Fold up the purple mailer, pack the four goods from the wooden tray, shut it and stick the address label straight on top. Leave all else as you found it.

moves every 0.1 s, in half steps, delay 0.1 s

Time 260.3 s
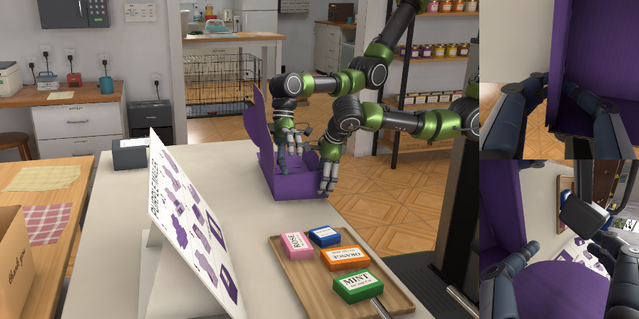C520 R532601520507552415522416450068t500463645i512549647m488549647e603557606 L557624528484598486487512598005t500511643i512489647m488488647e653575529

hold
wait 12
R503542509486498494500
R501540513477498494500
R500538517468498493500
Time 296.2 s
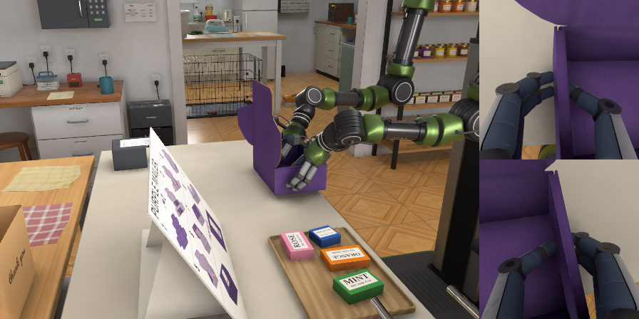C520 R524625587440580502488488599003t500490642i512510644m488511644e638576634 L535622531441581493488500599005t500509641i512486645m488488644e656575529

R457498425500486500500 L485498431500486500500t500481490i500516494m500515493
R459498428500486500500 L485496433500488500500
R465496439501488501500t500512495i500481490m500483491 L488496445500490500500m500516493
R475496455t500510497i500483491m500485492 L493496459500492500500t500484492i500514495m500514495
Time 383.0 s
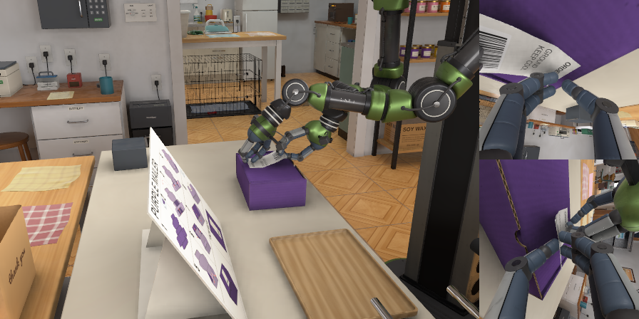C520 R530605549411544486457410493000t500494645i512507646m488507646e627574622 L506607545468586539427504431006t500512646i512491644m488488647e622560522

Li500497503
Li500497504
R503496500t500504498i500496498m500496498 Li500496504
R501492499t500501500i500499500m500499500 L501518499
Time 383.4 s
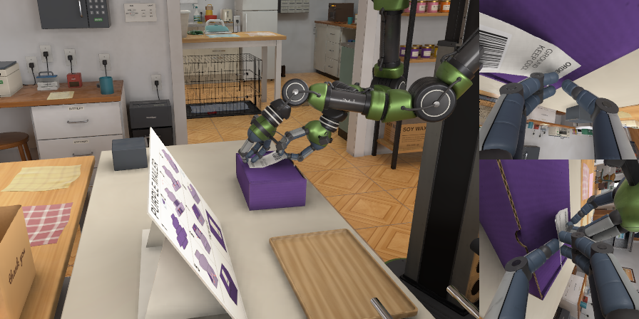C520 R530605549411544486457410493000t500494645i512507646m488507646e627574622 L506607545468586539427504431006t500512646i512491644m488488647e621559522

R501490499t500498500i500502500m500502500 L500520497i500495505
Rt500497500i500503500m500503500
Rt500496499i500505500m500505500 L501520499i500494505
Rt500492499i500508500m500508500
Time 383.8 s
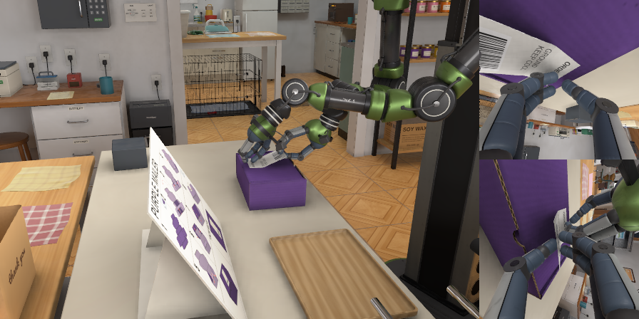C520 R530604549411544486457410493002t500490646i512509646m488509646e627574621 L506607545468586539427504431006t500512646i512490645m488488647e621559522

Rt500491499i500508500m500508500 Li500494505
Rt500492499
Rt500495499
Rt500497499 Li500493505
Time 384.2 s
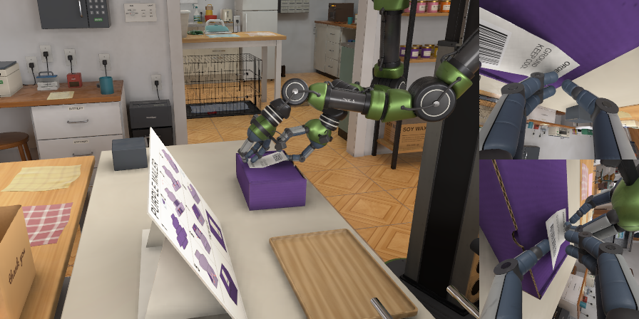C520 R530604549411543486457410493019t500480646i512517646m488516646e627574621 L506607545468586539427504431006t500512646i512490646m488488647e621559522

R504500501
R507498501500500497500
R511496503501500496500t500499500 Li500492504
R518496504501500493500t500501500
R527496504501500490500
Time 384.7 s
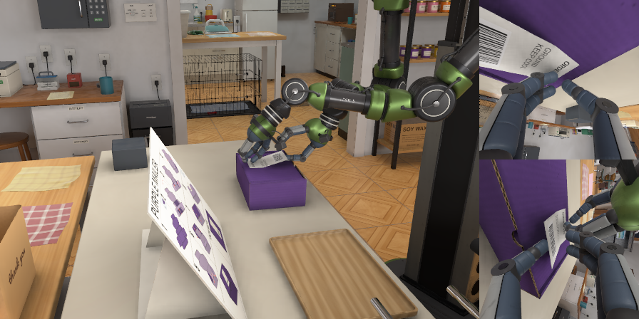C520 R531603549412544486456410493022t500478646i512517646m488517646e627574621 L505607545468586539427504431007t500512646i512489646m488488647e621559522

R535496507501500487500t500503499
R545494509502500484500t500504498 Li500493504
R551494509503500483500 Li500495504
R551494509504500482500t500504498 Li500497503
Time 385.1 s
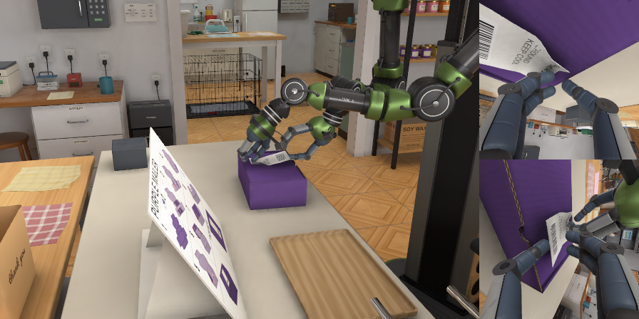C520 R535603550414550486451413493021t500479646i512517646m488517646e627574622 L505606545468586539427505431010t500512646i512484648m488488647e621559522

R551492506504498482500t500504498 Li500500503
R542494506503500483500t500501500 Li500501502
R534496506502500484500t500500501 Li500501502
R524498504501500487500t500499501 Li500501502
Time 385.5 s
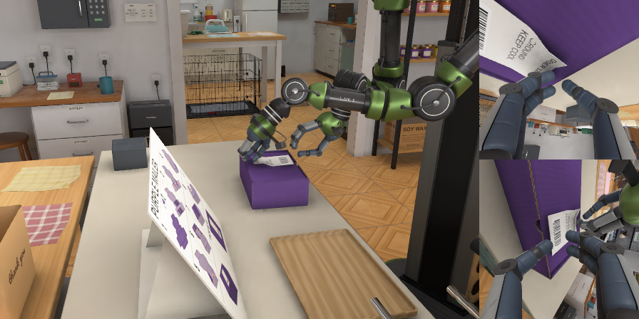C520 R543602551419558487443418491018t500482644i512517646m488517646e628574624 L505606545468586540427505431009t500512646i512485648m488488647e621559522

hold
Li500502501
hold
Li500503501
R499502499 Li500503500
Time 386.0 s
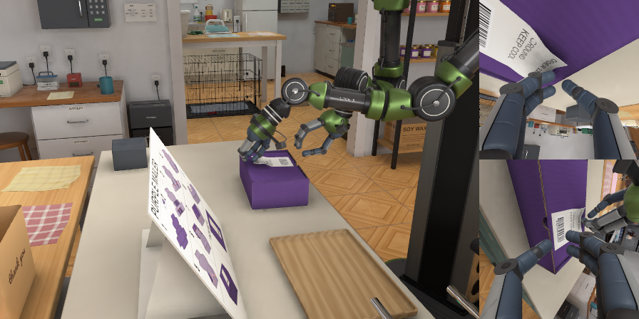C520 R546602552422561487439421490018t500482645i512517646m488517646e628574625 L505606545468586540427505431008t500512646i512486648m488488647e621559522

R496500504t500498500i500502500m500502500 L504524496i500504500
R480488534 L504514496
R460474568t500495500i500504500m500505500 L506504497i500505500
R444466594i500504500 L506492497
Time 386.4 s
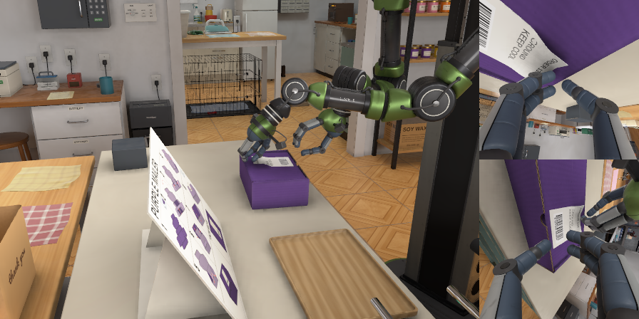C520 R544601554422561487439421490021t500480645i512519646m488519646e629573625 L505606546468586540428505431008t500512646i512486648m488488647e621559522

R434466604t500496500i500504500m500504500 L510482499i500505499
R427470608t500495500i500506500m500505500 L525472503i500505499
R420474610 L544468507499502501500i500501499
R413478611t500493500i500507500m500507500 L565478512i500498499
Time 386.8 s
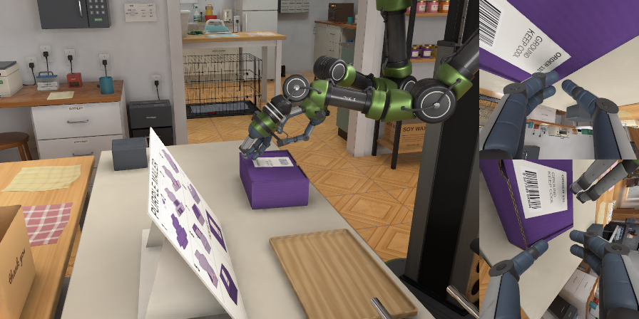C520 R532596571423562486439421490032t500475645i512524647m488524646e636573620 L507604546468587539428504431006t500512646i512491647m488488647e622560522

R407482611t500496500i500504500m500504500 L575490513
R403484610t500492500i500508500m500509500 L559498509
R407486606
R433488577m500505500
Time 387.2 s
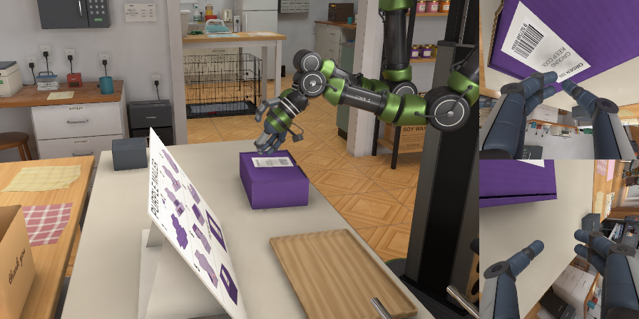C520 R517593589422562486439421490046t500468645i512531647m488531646e631575610 L518602547468587539427504432007t500512646i512489646m488488647e631566522

hold
hold
hold
R501498501
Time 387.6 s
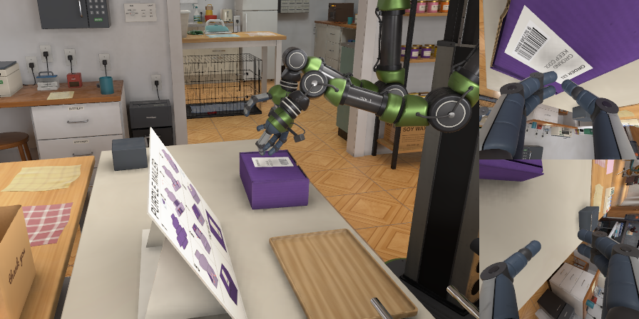C520 R510593597422562487439421490052t500465645i512534647m488534646e624576606 L518602548469587539427504432007t500512646i512489646m488488647e633566522

L503498500
hold
L507500504494510497500t500501500i500499500m500499500
L517502511480526491500
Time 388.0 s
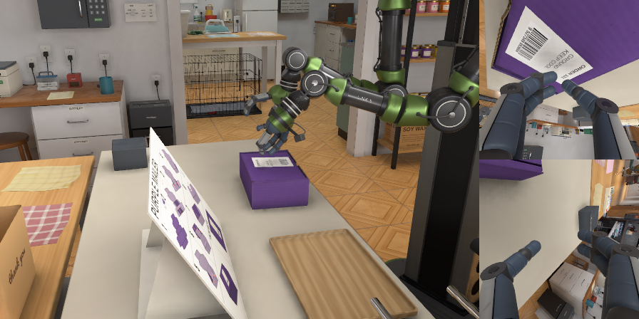C520 R510593597422561487439421490052t500465645i512534647m488534646e623576606 L518602548469587539427504432007t500512646i512489646m488488647e633566522

L524504519468542487500t500502500i500497500m500498500
L528506523460550486500t500502500m500498500
L530508524458554486500t500503500i500497500m500497500
L530506524456556484500
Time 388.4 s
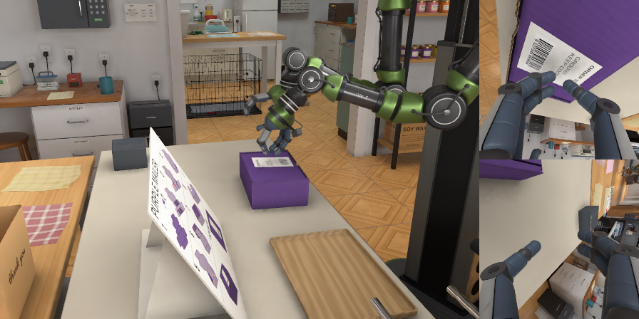C520 R510593597422561487439421490052t500465645i512534647m488534646e623576606 L522603550483594528414499450011t500514646i512486646m488487647e631565524

L530508524456556484500t500503500i500497500m500497500
L531508523456556484500
L525514520465546487500
L518526513477530491500
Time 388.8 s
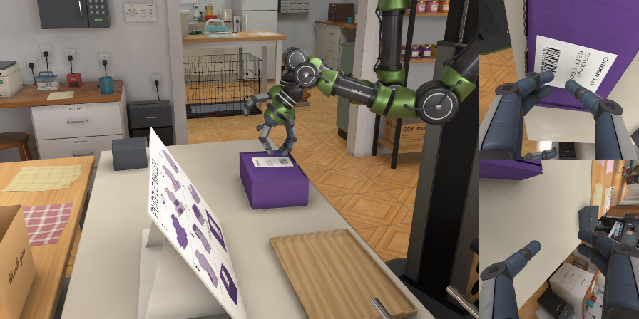C520 R510593597422561487439421490052t500465645i512534647m488534646e623576606 L527605554497600507402498480017t500517646i512484646m488484647e628563528

L511530506
L506524500
L503504500
L504486499
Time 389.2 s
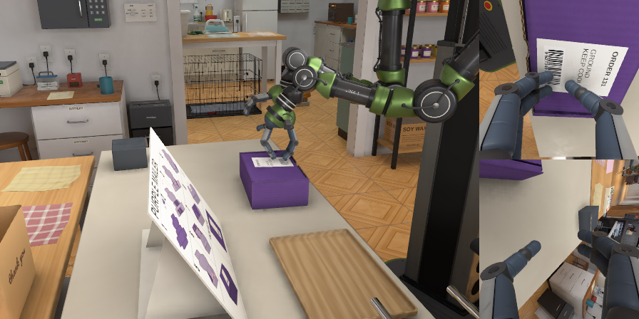C520 R510593597422561487439421490052t500465645i512534647m488534646e623576606 L528608555500600500401500489017t500517645i512483646m488483647e627562529

L507478479
L509478446
L510494434
L510516448
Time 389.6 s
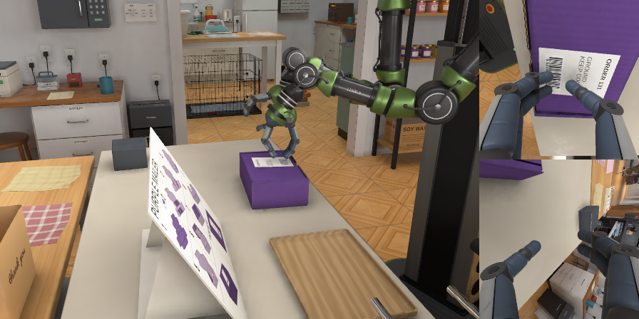C520 R510593597422561487439421490052t500465645i512534647m488534646e623576606 L529606549500600500401500489018t500518646i512483646m488483647e629564527

L506526475
L503522492
L501504499
L501486499
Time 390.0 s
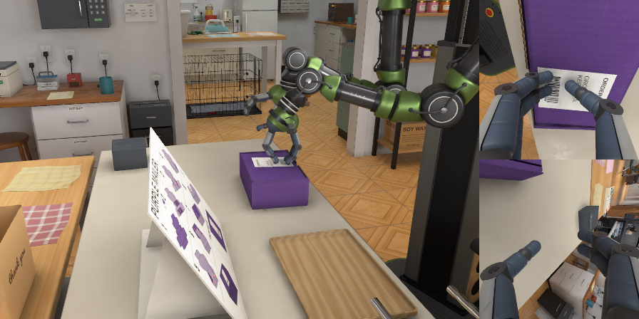C520 R510593597422561487439421490052t500465645i512534647m488534646e623576606 L529608545500600500401500489017t500517645i512483646m488483647e630564525

L475478494
L425478487
L407494485
L428514487
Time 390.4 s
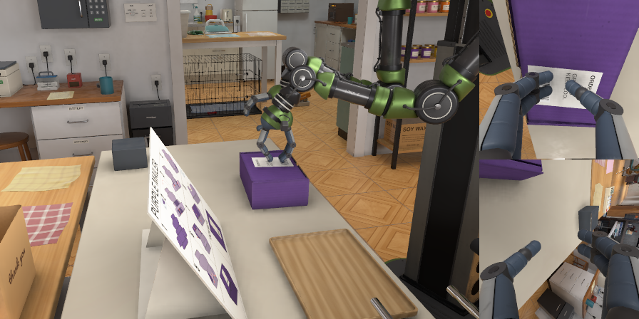C520 R510593597422561487439421490052t500465645i512534647m488534646e623576606 L523606544500600500401500489018t500518646i512483646m488483647e626562526

L465524493
L490520499
L500506500
L504488501
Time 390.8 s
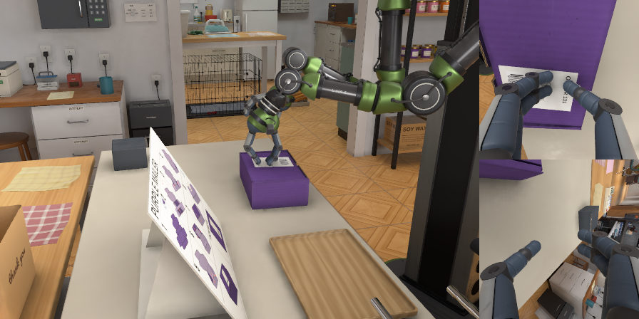C520 R511593597422561487439421490052t500465645i512534647m488534646e624576606 L516608543500600500401500489014t500514644i512483646m488483647e618556526

L500480523t500505502
L495480558
L494494571t500501500
L498514555
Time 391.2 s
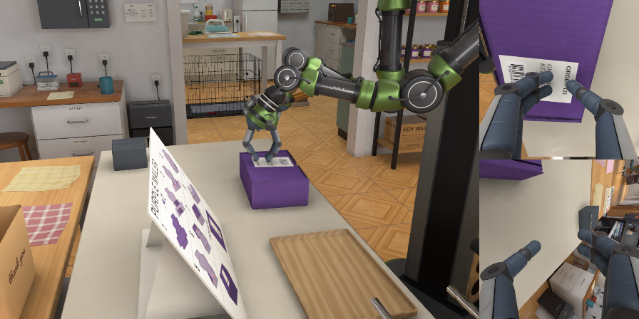C520 R510593597422562487439421490052t500465645i512534647m488534646e623576606 L515606548500600500401500489019t500519646i512483646m488483647e617555528

L501524530
L501522510t500499500
L503504503
L504484501t500501501
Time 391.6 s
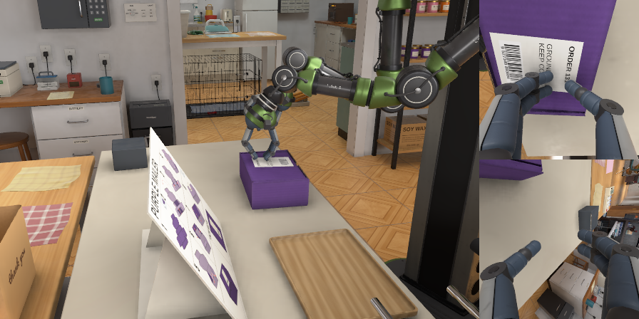C520 R511593597422561487439421490052t500465645i512534647m488534646e624576606 L514608553499600500401499489016t500516645i512483646m488483647e615553531

L504474501
L503476500500500500500
hold
L504492499
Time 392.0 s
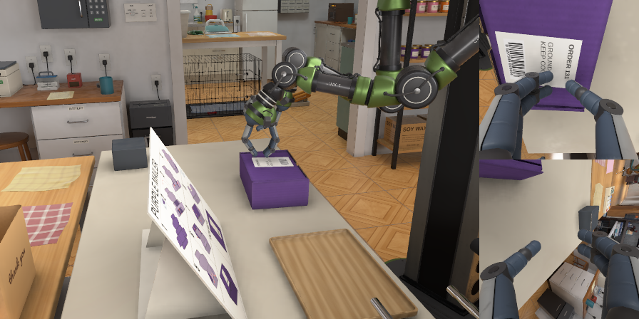C520 R510593597422562487439421490052t500465645i512534647m488534646e623576606 L514605554500600500401500489018t500518646i512483646m488483647e615553531

hold
hold
L513468482504496501500t500501500i500499500m500499500
L526442461508488503500t500504500i500496500m500496500
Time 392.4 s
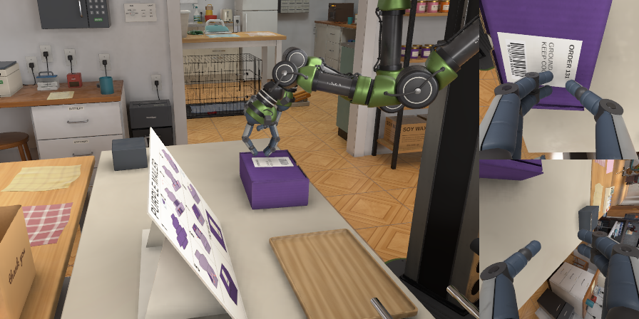C520 R510593597422561487439421490052t500465645i512534647m488534646e624576606 L515605554500600500401500489018t500518646i512483646m488483647e615553531

L544430425518476507500
L560434393530462510500t500504500m500496500
L570442372535454513500t500505500i500495500m500495500
L574446365540450514500
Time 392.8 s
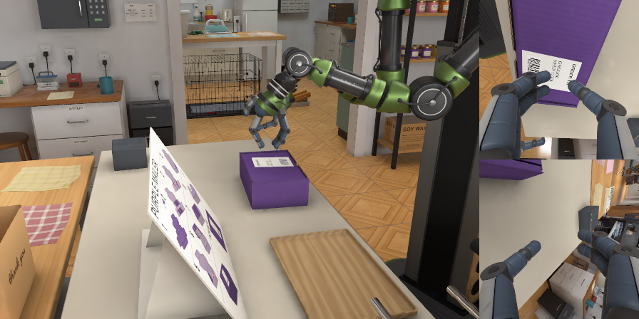C520 R510593597422561487439421490052t500465645i512534647m488534646e624576606 L522593539493599514404497471027t500523646i512479646m488479647e625562522

L576448363541448513500t500506500i500493500m500493500
L574448365542448514500t500503500i500496500m500496500
L574448365542448514500t500507500i500493500m500493500
L573452372538452513500
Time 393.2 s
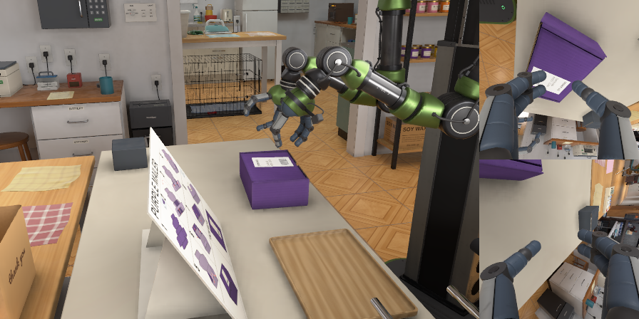C520 R510593597422561487439421490052t500465645i512534647m488534646e624576606 L532586520480593530415499447037t500527646i512474646m488473647e636568514

L553464408527466510500
L531480449
hold
hold
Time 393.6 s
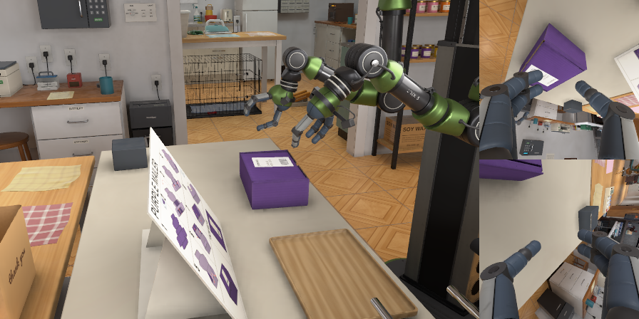C520 R511593597422561487439421490052t500465645i512534647m488534646e623576606 L540580506469587539426504433046t500532646i512469646m488469647e645572509

L501498499500498500500
hold
hold
hold
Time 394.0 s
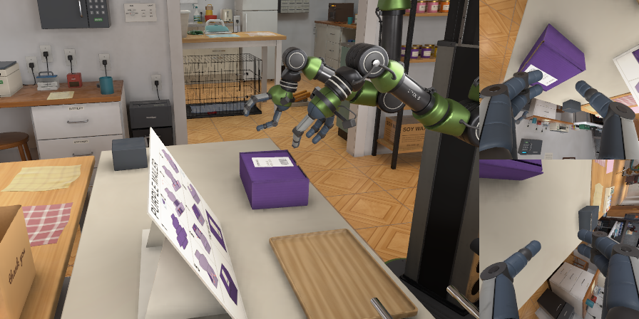C520 R510593597422561487439421490052t500465645i512534647m488534646e623576606 L540580505468587539427504432046t500532646i512469646m488469647e646572509

hold
hold
hold
hold
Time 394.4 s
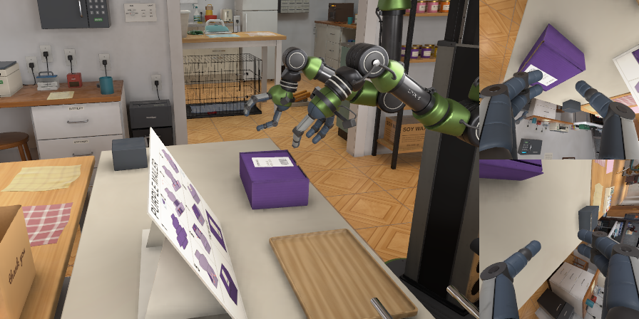C520 R510593597422561487439421490052t500465645i512534647m488534646e623576606 L540580505468587539427504432046t500532646i512469646m488469647e646572509

hold
hold
hold
hold
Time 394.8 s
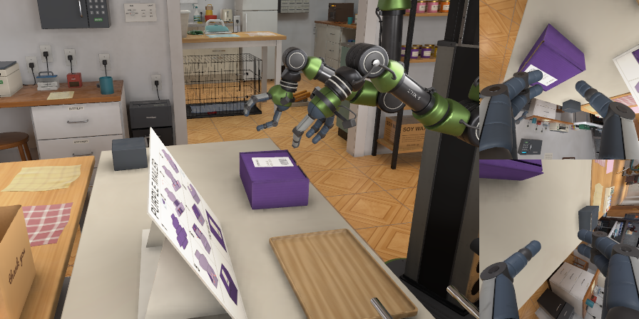C520 R510593597422561487439421490052t500465645i512534647m488534646e623576606 L540580505468587539427504432046t500532646i512469646m488469647e646572509

done
